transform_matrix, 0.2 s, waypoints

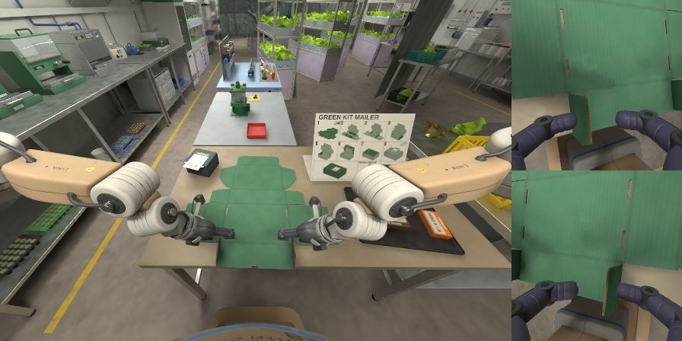R 324 -109 94, 25 35 -90, 4 -94 -35, 37, tips 0 -26 130, 0 27 131. L 329 107 93, 24 -36 -90, -9 -93 35, 37, tips 0 27 130, 0 -27 131. Base. Head 0 44. Camera 102 0 596, 72 0 -70, 0 -100 0
right matrix: 0.967 0.043 0.250 0.324 -0.048 -0.936 0.348 -0.109 0.249 -0.348 -0.904 0.094; gripper: 0.037; thumb: 0.000 -0.026 0.130; index: 0.000 0.027 0.131
left matrix: 0.967 -0.093 0.236 0.329 -0.001 -0.933 -0.360 0.107 0.254 0.348 -0.902 0.093; gripper: 0.037; thumb: 0.000 0.027 0.130; index: 0.000 -0.027 0.131
base: 0.000 0.000 0.000
head: 0.001 0.769

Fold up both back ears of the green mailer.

right matrix: 0.926 -0.228 0.302 0.382 -0.286 -0.944 0.164 -0.154 0.248 -0.239 -0.939 0.108
left matrix: 0.939 0.179 0.294 0.390 0.238 -0.954 -0.180 0.149 0.248 0.239 -0.939 0.108
base: 0.000 0.001 0.000
head: -0.002 0.768
